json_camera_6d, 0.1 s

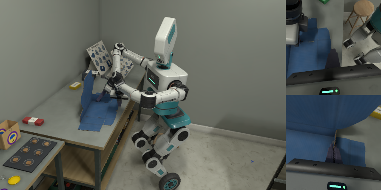R -356 35 1688, -62 69 37, 1 -46 89, 2. L -178 73 1612, -9 52 85, 99 9 5, 0. Base. Camera 1663, 9 -88 -46
{"right": {"position": [-0.356, 0.035, 1.688], "rotation": [-0.784, -0.555, -0.277, 0.012, -0.460, 0.888], "gripper": 0.002}, "left": {"position": [-0.178, 0.073, 1.612], "rotation": [0.050, -0.847, 0.529, 0.994, 0.092, 0.054], "gripper": 0.000}, "base": [0.000, 0.000, 0.000]}

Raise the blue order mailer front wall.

{"right": {"position": [-0.358, 0.053, 1.700], "rotation": [-0.816, -0.515, -0.261, 0.009, -0.462, 0.887], "gripper": 0.000}, "left": {"position": [-0.172, 0.083, 1.618], "rotation": [0.051, -0.843, 0.536, 0.996, 0.084, 0.037], "gripper": 0.000}, "base": [0.000, 0.000, 0.000]}
